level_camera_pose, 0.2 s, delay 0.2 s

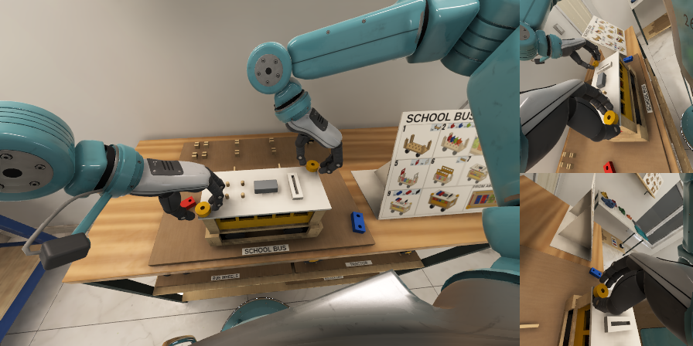R 124 295 276, 3 100 0, 92 -3 -39, 30, tips 15 24 124, 24 70 125, 7 70 125. L -111 296 160, 3 100 1, -83 3 -55, 31, tips 15 -23 124, 24 -70 125, 7 -70 125. Base. Head -16 50. Camera 485, 0 77 64, 100 0 0
R531574319503600500592497461030t500500500i500500500m500500500 L472574290503600501417503445031t500500500i500500500m500500500 B500500500 E500500

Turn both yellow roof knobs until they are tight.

R531574319503600499591497460021t500504500i500496500m500493500 L473574291503600502416503446018t500493500i500507500m500508500 E501500
